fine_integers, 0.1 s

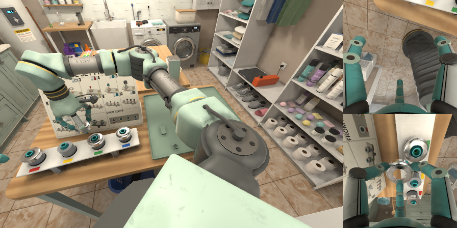R 545 -184 149, 0 0 -100, -24 97 0, 52, tips 0 -34 146, 29 17 146, -30 17 146. L 483 88 261, 0 0 -100, 0 -100 0, 142, tips 0 82 147, 71 -41 147, -71 -41 147. Base. Head -59 45. Camera 69 -71 557, 36 -61 -71, -86 -51 0
54525,-18446,14877,3743,-31153,61,5234,0,-3436,14597,2940,1683,14603,-2961,1724,14591,48337,8822,26126,-31397,-13,28,14210,0,8201,14657,7110,-4105,14652,-7110,-4104,14653,0,0,0,-10338,7851

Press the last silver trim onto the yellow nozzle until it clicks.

56604,-11734,13835,3765,-31214,29,3768,0,-1825,14122,893,550,13851,-991,568,13813,48329,8868,26121,-31412,-14,34,14210,0,8202,14656,7110,-4105,14652,-7110,-4104,14652,-5,-7,-3,-10334,7852
